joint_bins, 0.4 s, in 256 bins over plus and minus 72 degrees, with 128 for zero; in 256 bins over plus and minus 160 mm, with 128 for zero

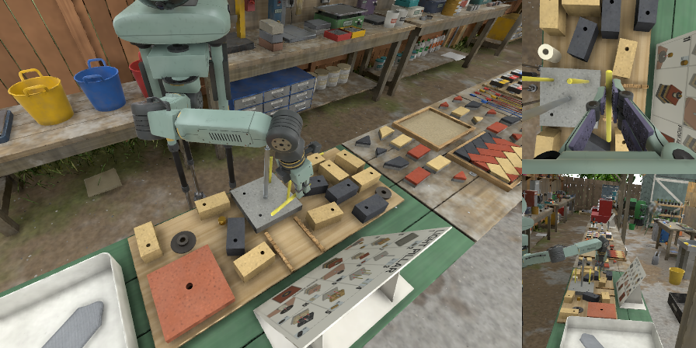R joints 10 111 -88 76 -55 85 -50, 691 364 190, -16 30 -94, 88 47 0, 9. Torso joints 618. Base. Camera 1145 189 715, -70 9 -70, 12 99 1

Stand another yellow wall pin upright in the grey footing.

129 127 130 127 126 129 130 0 128 128 128 128
